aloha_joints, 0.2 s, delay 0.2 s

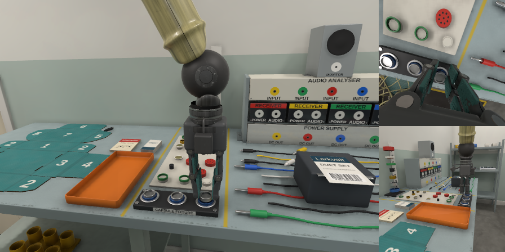R joints 135 13 -49 128 -113 27 98, 393 -599 46, -1 0 -100, -46 -89 1, 26. Torso joints 615. Base. Camera 5 -450 316, 91 -27 -31, -29 -96 -3
[2.352, 0.230, -0.847, 2.237, -1.978, 0.470, 1.718, 0.23, 0.615, 0.000, 0.000, 0.000]

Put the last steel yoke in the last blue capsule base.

[2.346, 0.242, -0.836, 2.233, -1.967, 0.458, 1.710, 0.22, 0.615, 0.000, 0.000, 0.000]
